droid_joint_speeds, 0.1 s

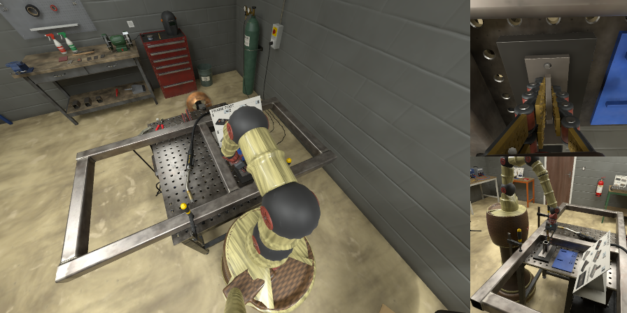R joints 15 5 66 84 -51 33 -50, 448 -233 69, -9 -42 -90, 99 -17 -1, 7. Torso joints 415. Base. Camera 36 147 978, 48 -34 -81, -58 -81 0

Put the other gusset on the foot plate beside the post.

[-0.01, 0.01, 0.01, -0.01, -0.02, 0.03, 0.03, 0.84, 0.000, 0.000, 0.000, 0.00]
